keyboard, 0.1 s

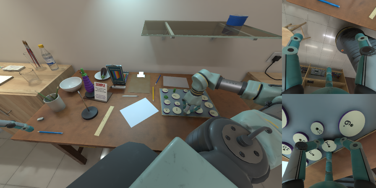R 293 526 411, 0 100 0, 33 0 -94, 37, tips 0 -24 146, 21 13 146, -26 15 146. L -451 338 128, 0 100 0, 75 0 66, 142, tips 0 82 147, 71 -41 147, -71 -41 147. Base. Head -41 43. Camera 548, 0 68 73, 100 0 0

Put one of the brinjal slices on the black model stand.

R> r4 x15
